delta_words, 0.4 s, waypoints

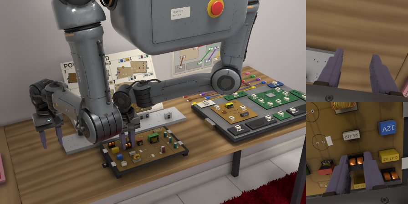R -116 805 1120, 0 100 0, -90 0 -45, 25. L -381 747 1059, -1 100 0, -89 0 -45, 46. Base. Camera 840, -1 49 87, 100 2 0

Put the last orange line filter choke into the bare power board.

R down 3 tipaway 0 open 17 L right 0 B500500500
